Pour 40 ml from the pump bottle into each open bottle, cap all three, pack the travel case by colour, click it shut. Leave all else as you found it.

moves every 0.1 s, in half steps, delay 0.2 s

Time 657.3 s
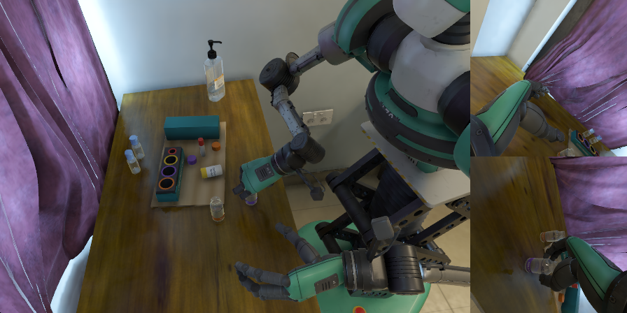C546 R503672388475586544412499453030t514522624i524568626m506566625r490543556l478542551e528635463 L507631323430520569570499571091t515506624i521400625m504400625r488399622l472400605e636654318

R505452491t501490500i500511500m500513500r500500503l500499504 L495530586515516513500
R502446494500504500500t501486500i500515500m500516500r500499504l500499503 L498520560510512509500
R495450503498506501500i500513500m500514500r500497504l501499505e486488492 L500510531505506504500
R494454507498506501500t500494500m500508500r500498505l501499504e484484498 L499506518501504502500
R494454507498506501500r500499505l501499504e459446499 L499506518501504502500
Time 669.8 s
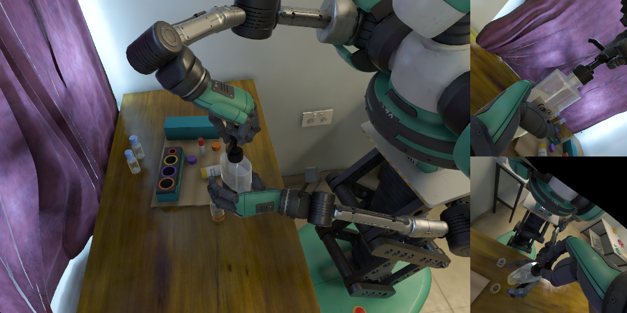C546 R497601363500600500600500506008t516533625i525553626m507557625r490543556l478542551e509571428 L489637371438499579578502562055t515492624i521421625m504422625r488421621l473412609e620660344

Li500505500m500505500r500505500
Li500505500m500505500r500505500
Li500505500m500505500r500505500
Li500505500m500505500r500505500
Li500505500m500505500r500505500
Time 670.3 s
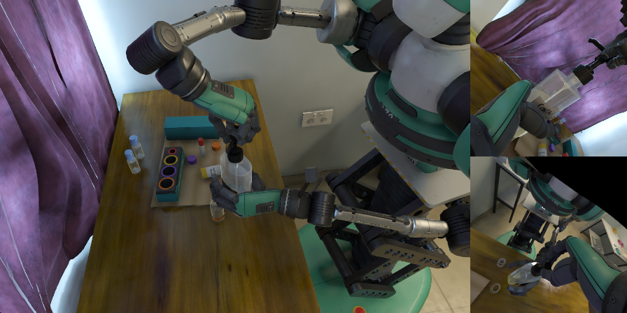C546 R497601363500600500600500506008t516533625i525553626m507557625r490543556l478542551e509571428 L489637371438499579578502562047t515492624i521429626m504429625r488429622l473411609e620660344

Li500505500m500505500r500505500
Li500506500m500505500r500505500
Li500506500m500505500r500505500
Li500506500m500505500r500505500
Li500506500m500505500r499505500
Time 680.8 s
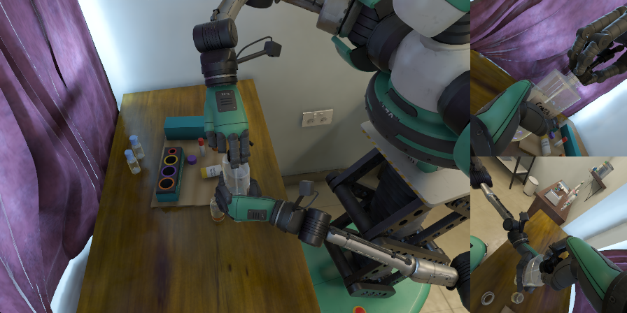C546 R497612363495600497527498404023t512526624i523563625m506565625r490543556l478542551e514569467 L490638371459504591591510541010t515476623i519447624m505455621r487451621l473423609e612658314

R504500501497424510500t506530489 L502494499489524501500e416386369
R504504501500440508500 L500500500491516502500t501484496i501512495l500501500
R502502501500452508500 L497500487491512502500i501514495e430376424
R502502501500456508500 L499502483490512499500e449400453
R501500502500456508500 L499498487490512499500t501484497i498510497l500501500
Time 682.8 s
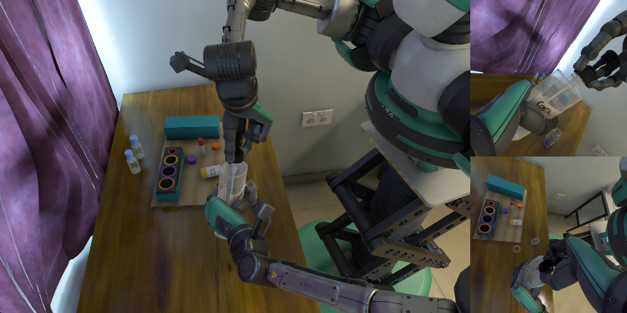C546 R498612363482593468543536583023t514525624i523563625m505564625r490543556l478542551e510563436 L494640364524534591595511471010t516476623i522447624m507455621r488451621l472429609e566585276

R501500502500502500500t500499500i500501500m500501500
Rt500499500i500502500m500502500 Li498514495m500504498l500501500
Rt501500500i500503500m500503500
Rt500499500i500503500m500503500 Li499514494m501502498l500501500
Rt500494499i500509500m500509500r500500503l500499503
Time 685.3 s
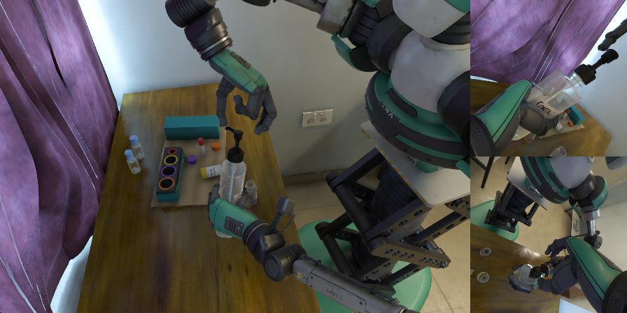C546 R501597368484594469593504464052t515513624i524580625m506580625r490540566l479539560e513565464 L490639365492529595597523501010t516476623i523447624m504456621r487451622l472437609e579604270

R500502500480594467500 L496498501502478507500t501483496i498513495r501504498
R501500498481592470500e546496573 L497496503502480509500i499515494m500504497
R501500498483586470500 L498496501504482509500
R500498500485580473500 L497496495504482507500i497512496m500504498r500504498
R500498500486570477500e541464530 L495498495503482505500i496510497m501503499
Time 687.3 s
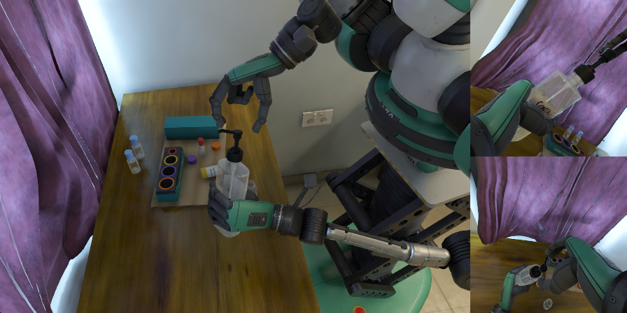C546 R500597368482592465405492530052t515513624i524580625m506580625r490540566l479539560e527542463 L484637362431510572569539561010t516477623i521447624m505456621r487452622l472437609e614660327

R500520494489572474500e491498437 L498496499502484507500
R495538488492546483500 L500498500501488504500
R490550483496518493500 Li500512495
R491554481 L500498500
R490548483
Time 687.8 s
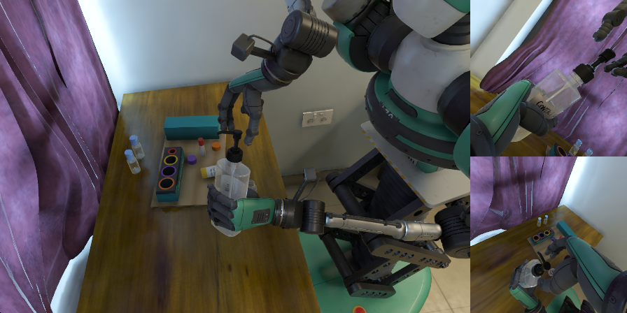C546 R499605365481592467443517580052t515513624i524580625m506580625r490540566l479539560e523540443 L483636361421504561557540572010t516477623i520448624m505456621r487453621l472437609e617660344

R495532488
R499514496
hold
hold
hold
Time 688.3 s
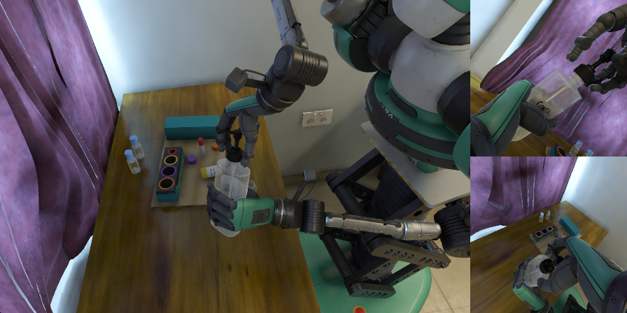C546 R497612363481592467443517580052t515513624i524580625m506580625r490540566l479539560e521543440 L483636360421504561557540572010t516477623i522448624m505456621r487453621l472437609e617660344

Ri500499500m500499500
R499498504503500497500t500505500i500495500m500495500 Lt501481496i498513495
R500498506504500493500
Rt500505500i500495500m500495500
Rt500504500i500495500m500495500 Li499515494r501504498
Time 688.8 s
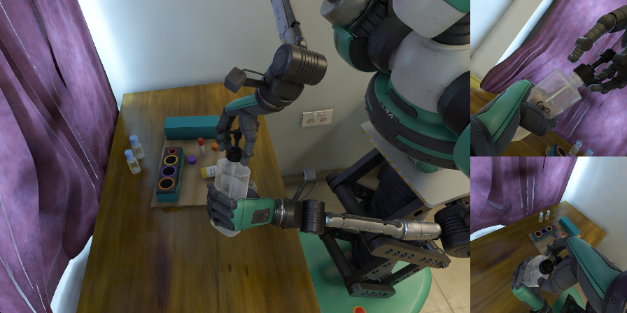C546 R497612363483593468443517580047t515515624i524577625m506577625r490540566l479539560e521543440 L483636361421504561557540572010t516476623i521447624m505456621r487453621l472437609e617660344

Rt500503500i500495500m500495500
Rt500503500i500495500m500495500
Rt500503500i500495500m500495500
Rt500504500i500495500m500495500
Ri500495500m500495500
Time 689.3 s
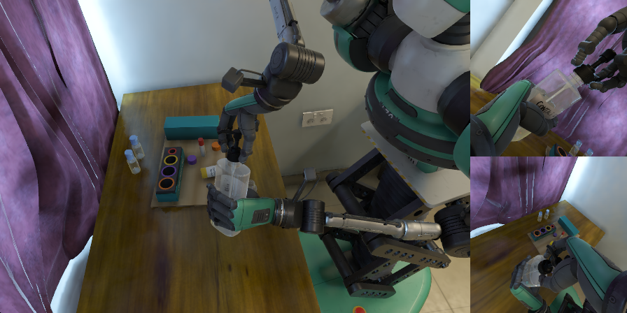C546 R498612364484593468443518580034t515521624i524570625m506570625r490540566l479539560e521544440 L483636361421504561557540572010t516476623i521447624m505456621r487453621l472437609e617660344

Rt500504500i500495500m500495500
Rt500501500i500495500m500495500
R499500502501494502500t500503499i499498499m500498499 L500498500499502498500
R500498500504474507500t501514497i498494498m500494497r500501498l500501498 L501500502499508498500
R500498500510450515500t502525493i498490496m500490495r500500497l500500497e510488525 L503500505497514495500
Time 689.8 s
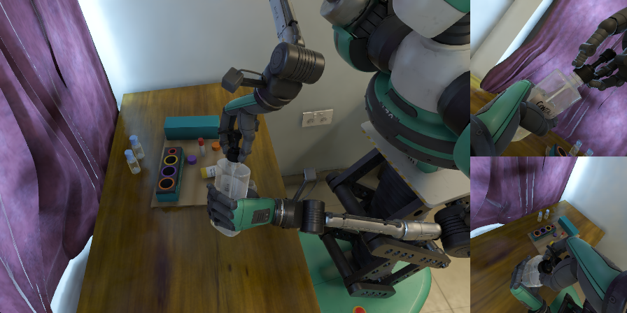C546 R497612364484593468443517580026t515523624i524564626m506564626r490540566l479539560e521544440 L483636361421504561557540571010t516476623i521447624m505456621r487453621l472437609e617660344

R500498500514428525500t502527492i498488496m500489495l501500497 L503502505496522491500i499514494m500503498
R500498500516410531500t502527492i498486496m499488495r500500497l501500497 L505500505496526491500
R500498500518402534500m499487495r500500497e510502575 L505500504494528490500
R502498501518402534500l500500498 L505500505494530490500i498512495m499504498
R502500501518402532500t501527491m500488495r500500497l500500498e512522591 L507500504496530493500
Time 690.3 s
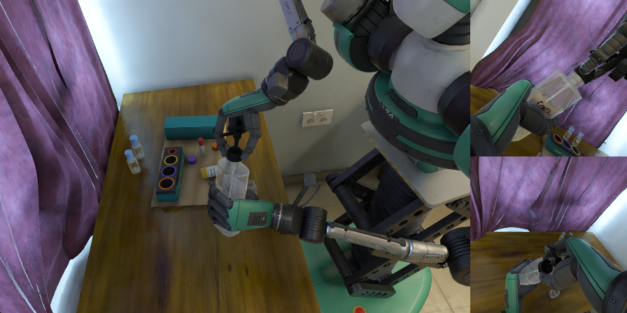C546 R497612364484594469405494532023t516525624i523563625m506563625r490540562l479539556e522542449 L484637362433511574571538559010t516476623i522447624m506456621r487453621l472437609e615661329

R500502500518402532500 L507502504496528491500i498513495
R500500500518402532500r500501497l500501498e519534588 L505500504494528490500i498515494m500501499
R501500502518404532500 L507498504494528492500
R501502502517412528500e526506542 L506498500496526493500i498514494m500501500
R500504500514422523500r499501499l500501499e531468509 L506498502496524493500
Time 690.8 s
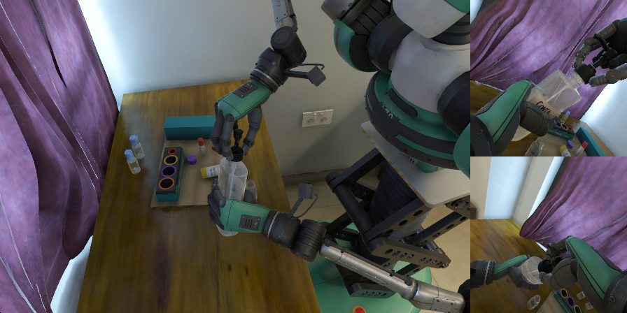C546 R498611364483594469425468442023t516525624i523563626m506563625r491540558l479540553e526548473 L486638365457519588587533536010t516476623i522447625m504455621r487452621l472437609e605652299

R500502500511434520500e541430472 L505498497496518493500
R497498503506458514500e532440467 L504496495497512495500i498512495m501502499
R496498501504478509500t500526491r500501499l500501499e505488489 L502494499499508498500i498513495
R496500499503484505500 L501496502499506498500
R498502501503484503500 L501498502501506498500i498514494m500503498
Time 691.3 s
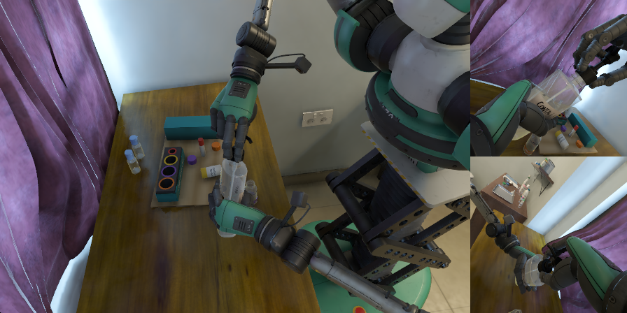C546 R498611363482593469479465409023t516526624i524564626m506563625r490542557l478541552e534540474 L488638365474524594594529519010t515476623i522447624m505455622r487452621l472437609e591628276

R497502503503484503500 L500496500500506500500
R499502502505484504500 L502498499500506500500
R502502501505482504500 L504496499500506500500
R501500502505482504500 L504496501501506498500
R499502504505484504500 L501496502501506498500
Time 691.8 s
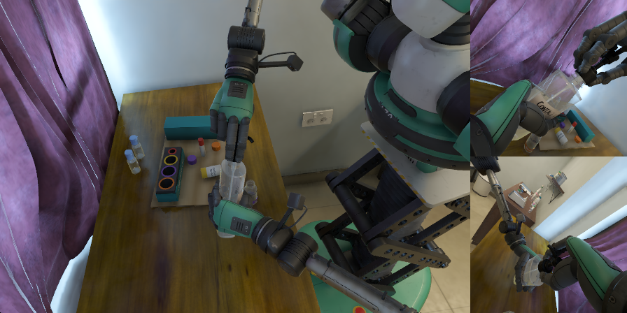C546 R498611363482593468496467406023t515526624i524564626m506564625r490542556l478542551e527556481 L489639365478525594595527515010t515476623i521447624m504455621r487452621l472437609e587620272

R499502502503484503500 L501498502501506498500t503482496i498515493
R499502502505482504500 L502498501501506498500
R502502501510462509500 L504498501501512498500
R504500501514438516500 L504498501499520496500
R501500502517420521500 L504498501498524493500
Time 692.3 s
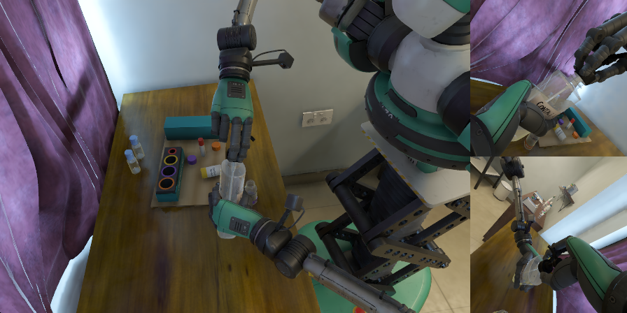C546 R498611363481593469519472406023t514526624i524564626m506564625r490542556l478542551e522565481 L490639365485526595596526508009t514476623i517448623m504456621r487453621l472437609e583612271

R501500502520408526500e460520441 L506500502496528491500
R504498501519402528500 L506500500497530489500
R506494502521400529500e466492414 L507498498495530488500
R505490504519406528500 L509500498494530490500
R505484505516422525500e486478430 L506498500498526493500
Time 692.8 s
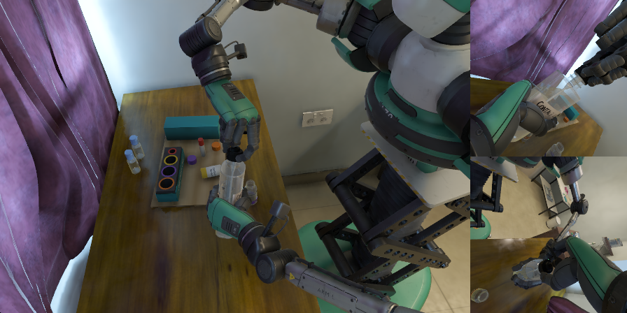C546 R497611364483593468583496444023t513526624i523563626m506564625r490542556l478542551e514571469 L492639365507529595597519487010t514476623i517448623m504456621r487453621l472437609e573597271

R505488505512446518500t505525492r500501499e493480450 L505500504498518493500
R503492503506474508500
R504496501504492501500 L501500502
hold
hold
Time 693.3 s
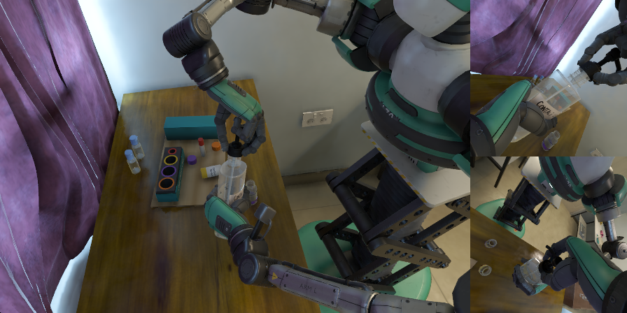C546 R498609365483594469599515493023t513526624i523563626m506564625r490543556l478542551e510567454 L493639365523531592595513472009t514476623i517448623m504456621r488453621l472437609e566587275

hold
Rt505526491
hold
hold
Li503515494r501502499
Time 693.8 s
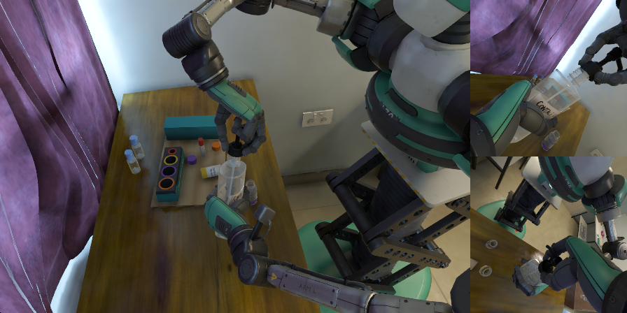C546 R498609365484594470599515493023t514526624i523563626m506564625r490543556l478542551e510567454 L493639365523531592595513472009t515476623i517448623m504456621r488453621l472437609e566588275

hold
Li501514495
L500496500500502500500t501482496i496507498
hold
Li496513495
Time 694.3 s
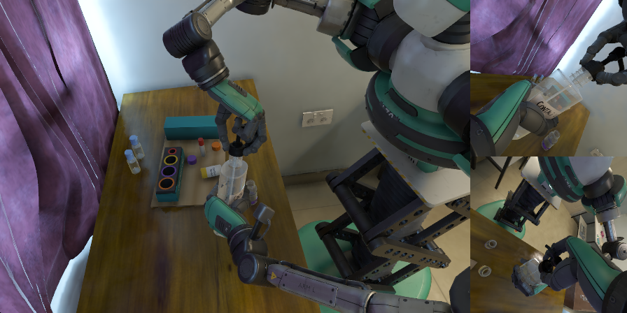C546 R499609364484594469599515493023t513526624i523563626m506564625r490543556l478542551e510567454 L493640365524531592595513471010t517476623i525447624m504456621r488452621l473437609e566588276

Li498516493
Rt505526492
hold
Li499512495
hold
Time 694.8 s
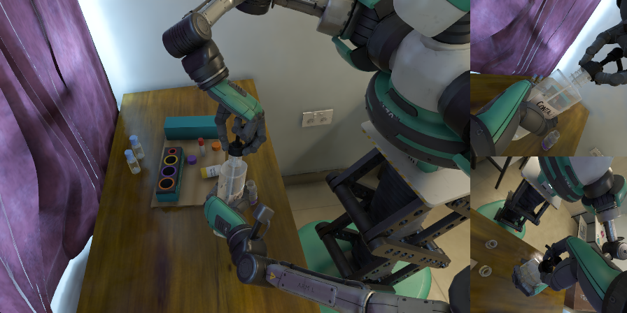C546 R498609365484594470599515493023t514526624i523563626m506564625r490543556l478542551e510567454 L493639365524531592595513471010t515476623i522447624m504455621r488452621l473437609e565587276

hold
Li498513495
hold
hold
hold
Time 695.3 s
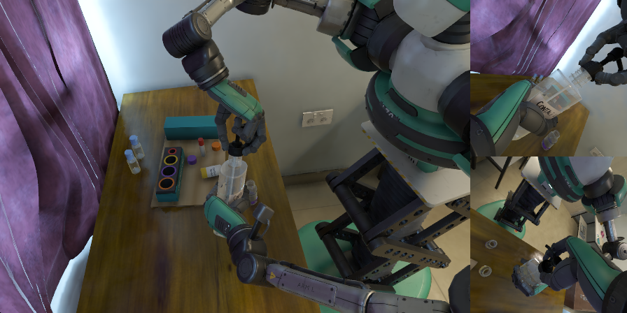C546 R498609365484594470599515493023t514525624i523563626m506564625r490543556l478542551e510567454 L493639365524531592595513471010t516476623i523447625m504455621r488452621l473437609e565587276

hold
hold
hold
hold
hold
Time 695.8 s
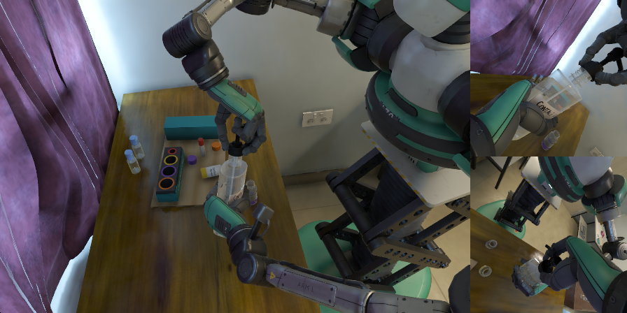C546 R498609365484594470599515493023t514525624i523563626m506564625r490543556l478542551e510567454 L493639365524531592595513471010t516476623i523446625m504455621r488452621l473437609e565587276

hold
hold
Lt502483497i497514494m501503498
hold
hold
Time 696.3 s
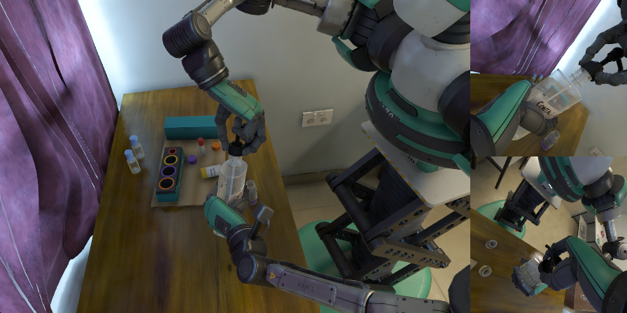C546 R498609365484594470599515493023t514525624i523563626m506564625r490543556l478542551e510567454 L493639365524531592595513471010t516476623i523446625m504455621r488452621l473437609e565587276

Li499516493m500505496
hold
Lt503482496i501515494
hold
Li500516493m499505497
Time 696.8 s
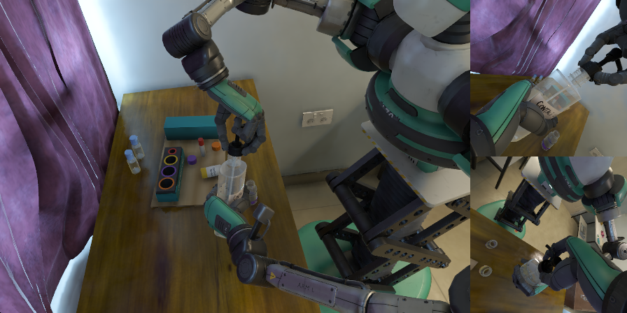C546 R498609365484594470599515493023t515525624i523563626m506563625r490543556l478542551e510567454 L493639365524531592595513471009t515476623i518447624m506456620r488453621l473437609e565587276

Li497510496
R502486507499508498500 Li495508497m499506497
R506462514498518493500
R511438522496526491500 Li497514494
R514426525497532489500e520474541 Li498516493m500503498
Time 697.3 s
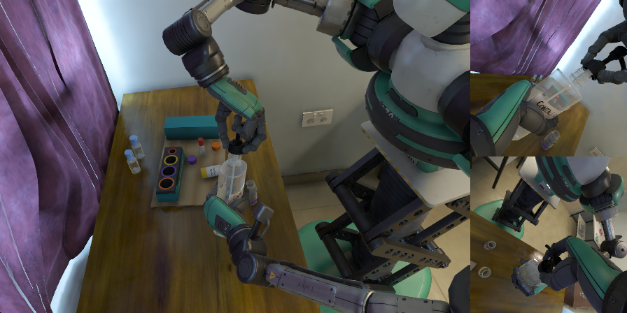C546 R499605366484594470598512487023t515525624i523563626m506563625r490543556l478542551e511566456 L493639365524531592595513471010t516476623i521446625m505456621r488452621l473437609e565587276

R514422523496536486500
R514422523496536486500
R514424525496534486500
R514424525496534486500
R514424523496536486500
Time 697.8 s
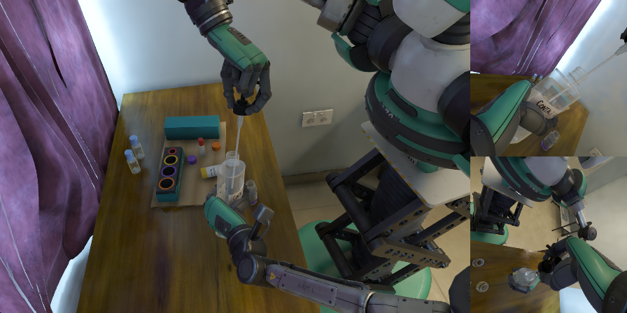C546 R502586372486595471591501459023t515525624i523563626m506563625r490543556l478542551e515562465 L493639365524530592595513471009t516476623i517447624m505456621r488453621l473437609e565588276

R514424523496536486500
R513432522497530489500t502526491i498486495m500489496
R510444517496524491500
R506466510498516493500 L504504499491492504500t501482497m500502499r500501500
R503486505 L511514497477482508500
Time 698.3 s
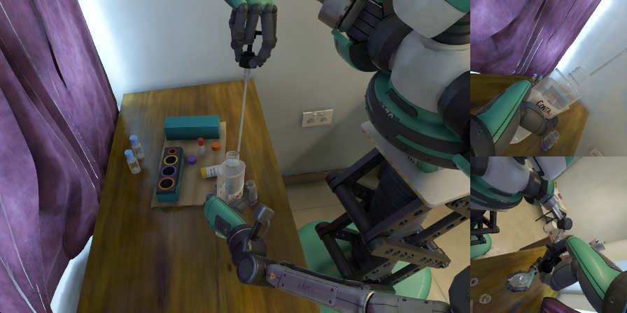C546 R506566378488595471572488432023t515525624i524563626m506563625r490543556l478542551e521558474 L493639365524530592595513471009t516476623i517447624m505456621r488453621l473437609e565588276

L515518498468474512500
L519520499463472513500
L521522500461470512500
R500500500 L520524502461470512500
L519526499459472512500e542570491
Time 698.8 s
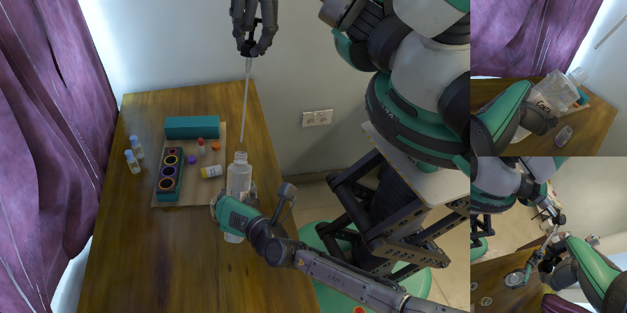C546 R506564379489595472570487430023t515526624i524563626m506564626r490543556l478542551e522557475 L496645365502554584598516487010t515476623i517447624m504456621r488453621l473437609e574589270

Rm499487495 L517526499459472512500e525556501
L515522500461470512500e508546508
L515524500463470513500e492540514
L516526502463470513500
L515526504463470513500
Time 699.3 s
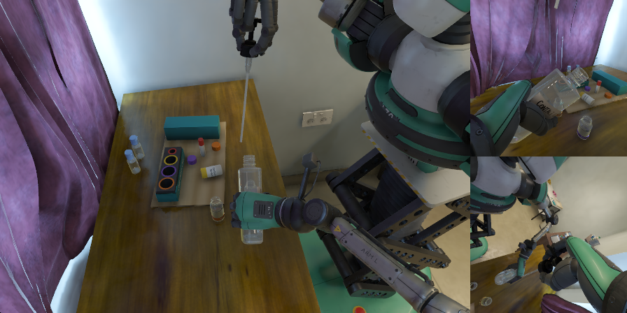C546 R506564379489595472570487430023t515526624i524563626m506563626r490543556l478542551e522557475 L500652363475579557596526506010t515476623i517447624m504456621r488453621l473437609e584605268

L515526504461470512500t501482496m500501499r500502499
L515528506461470512500
L515530506464472511500
L513534506466474509500e453540556
L509536505475482508500e467530545
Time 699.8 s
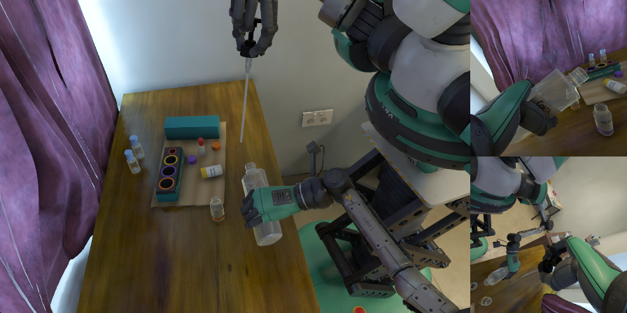C546 R506564379489595472570487430023t515526624i524563626m506563626r490543556l478542551e522557475 L503660362453587514587544522010t515476623i517447624m504456621r488453621l473437609e573619279

L505536504487492503500t503476493i503516495m501504501r501503499e485520525
L502528501
hold
Lt502475493i495519493m500505498
hold
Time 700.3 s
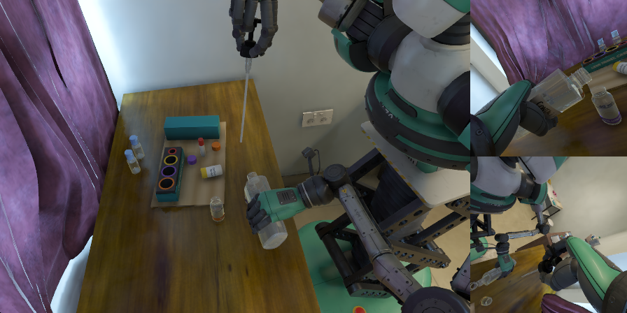C546 R506564379489595472570487430023t515526624i524563626m506563626r490543556l478542551e522557475 L504668362449586500584549524010t516476623i525446626m505456624r488452622l473437609e569624286

hold
hold
hold
hold
hold
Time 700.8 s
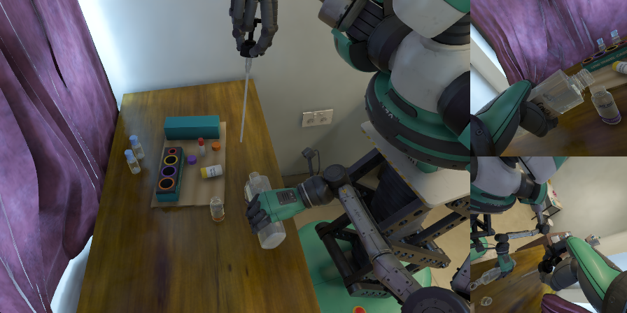C546 R506564379489595472570487430023t515526624i524563626m506563626r490543556l478542551e522557475 L504668362450586500584549524011t516477623i530446626m506457624r488452622l473437609e569624286

hold
hold
hold
hold
hold
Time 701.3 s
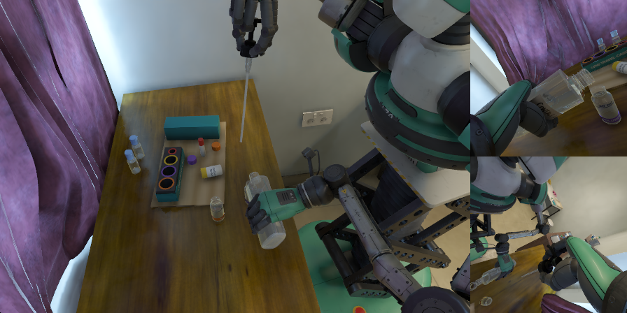C546 R506564379489595472570487430023t515526624i524563626m506563626r490543556l478542551e522557475 L504668362450586500584549524011t516477623i529446626m506457624r488452622l473437609e569624286

hold
hold
hold
L502508494493492502500
L501514488484484504500
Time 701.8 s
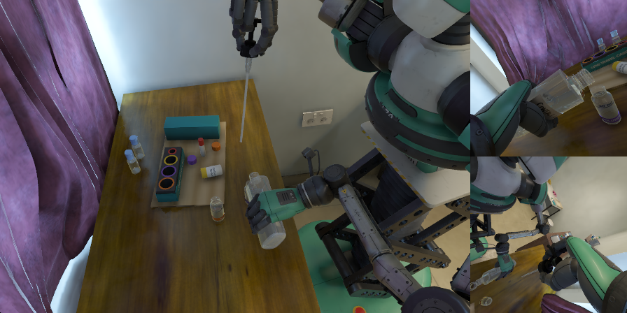C546 R506564379489595472570487430023t515526624i524563626m506563626r490543556l478542551e522557475 L504668362450586500584549524011t516477623i529446626m506457624r488452622l473437609e569624286

L500506492481488501500
L501492496482496497500
L501486498485498496500
L500486500485500496500
L500486500487500496500
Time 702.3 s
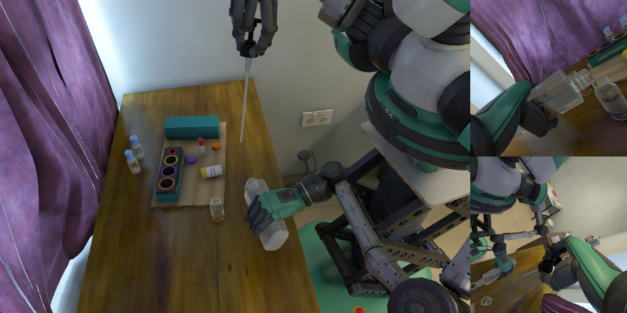C546 R506564379489595472570487430023t515526624i524563626m506563626r490543556l478542551e522557475 L504668359450585483582553523011t516477623i529446626m506457624r488452622l473437609e566627290

L500488500490500497500
L501492502494500498500
hold
hold
L500498500
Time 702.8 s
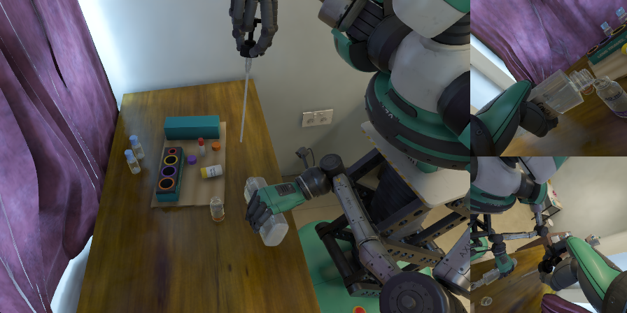C546 R506564379489595472570487430023t515526624i524563626m506563626r490543556l478542551e522557475 L504666359452584476583553519011t516477623i529446626m506457624r488452622l473437609e564626292

hold
L500496500498500499500
hold
hold
hold
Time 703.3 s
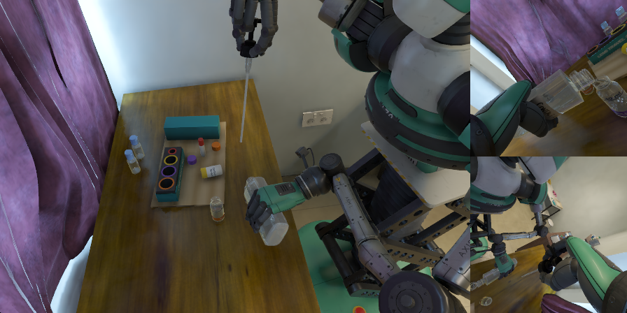C546 R506564379489595472570487430023t515526624i524563626m506563626r490543556l478542551e522557475 L504666359452584475583553518011t516477623i529446626m506457624r488452622l473437609e563626292

L500498500498500499500e494492500
hold
L502498501500500500500
L502508501510500503500
L501516498519500505500
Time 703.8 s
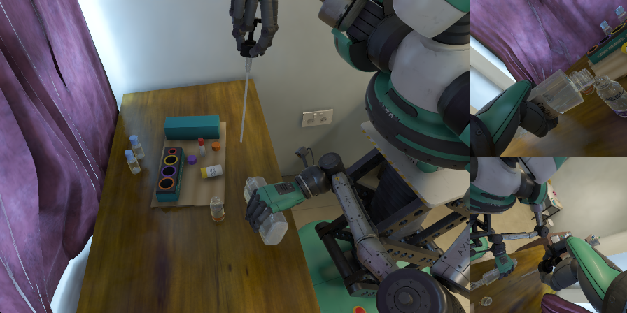C546 R506564379489595472570487430023t515526624i524563626m506563626r490543556l478542551e522557475 L504666359452584474583553518011t516477623i529446626m506457624r488452622l473437609e563625292

L501520498523500506500
L502516501523500506500
L501512502519500505500
L499508502513500504500
L500504500508500502500
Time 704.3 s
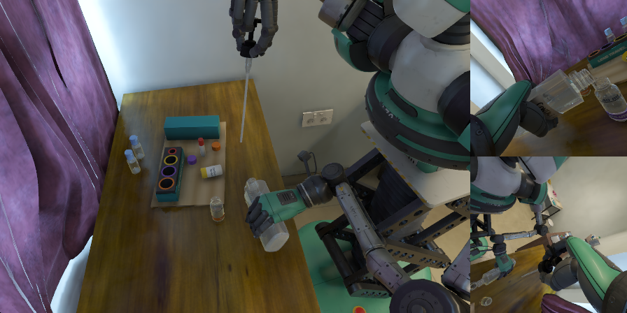C546 R506564379489595472570487430023t515526624i524563626m506563626r490543556l478542551e522557475 L504670360448585489581553527011t516477623i529446626m506457624r488452622l473437609e567627289

hold
L502498501
hold
hold
hold
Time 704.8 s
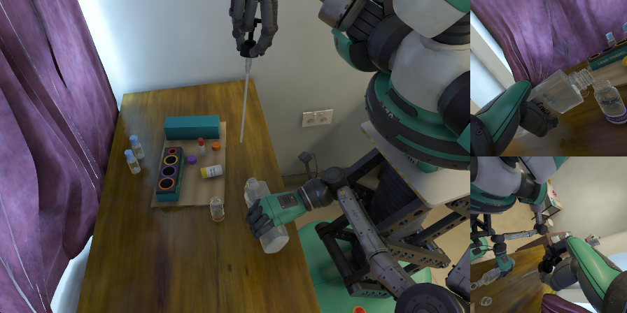C546 R506564379489595472570487430023t515526624i524563626m506563626r490543556l478542551e522557475 L504671360447584493580553529011t516477623i529446626m506457624r488452622l473437609e569628288

hold
hold
hold
hold
hold
